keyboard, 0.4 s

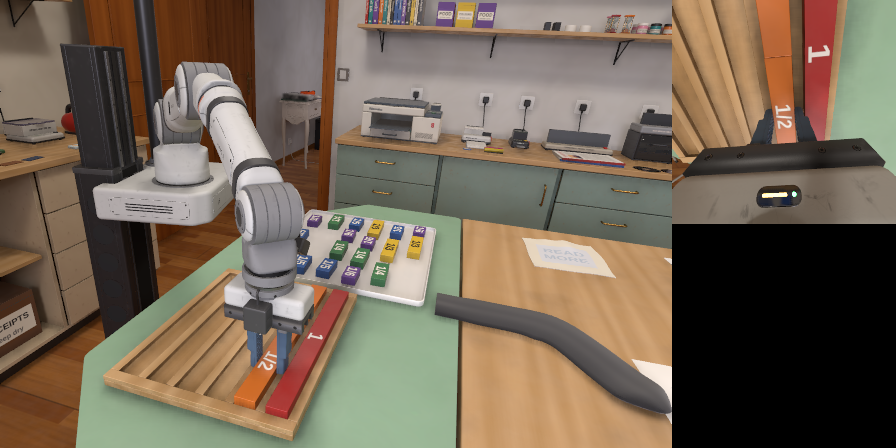R -73 402 470, -1 100 0, 96 1 -28, 29. Base. Camera 1295, 2 37 93, 100 -6 0

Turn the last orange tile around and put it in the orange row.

> z15
